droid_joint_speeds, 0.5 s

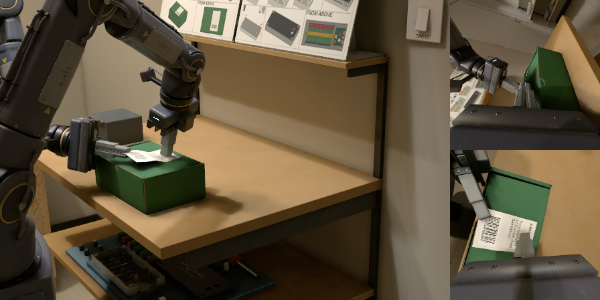R joints -25 35 -10 91 10 54 81, 481 -14 875, -1 38 -92, 93 34 13, 0. L joints 15 38 14 144 130 62 -101, 392 16 881, 60 -79 -10, -18 -1 -98, 0. Torso joints 394. Base. Camera -160 -1176 1287, 54 79 -30, 82 -57 -3

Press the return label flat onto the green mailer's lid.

[0.00, 0.00, 0.00, 0.00, 0.00, 0.00, 0.00, 1.00, 0.01, 0.00, 0.00, 0.00, -0.01, 0.00, 0.00, 0.91, 0.000, 0.000, 0.000, 0.000]
